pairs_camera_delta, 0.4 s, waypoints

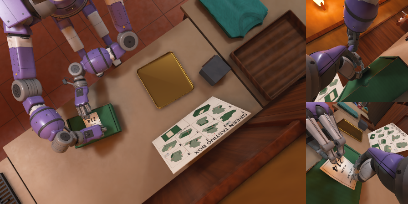R -278 145 1077, 0 16 99, 94 -34 5, 20, tips 16 29 125, 23 63 125, 7 64 125, -10 40 66. L -328 64 1064, 24 81 53, -10 -52 85, 21, tips 15 -29 124, 24 -64 125, 6 -65 125, -10 -40 66. Base. Camera 1179, 0 -15 -99

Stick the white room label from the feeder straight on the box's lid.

R: position x=-1 y=+0 z=+4 rotation rx=+0.4 ry=-0.1 rz=+0.9 grip=-13 thumb thumb_x=+0 thumb_y=+8 thumb_z=-2 index index_x=+0 index_y=-3 index_z=-1 middle middle_x=+0 middle_y=-3 middle_z=-1 ring ring_x=+0 ring_y=+0 ring_z=-4 | L: position x=-1 y=-1 z=+1 rotation rx=+2.9 ry=-1.3 rz=+0.1 grip=+1 thumb thumb_x=+0 thumb_y=+0 thumb_z=+0 index index_x=+0 index_y=+0 index_z=-1 ring ring_x=+0 ring_y=+0 ring_z=+0 | base forward=+0 left=+0 turn_left=+0.0
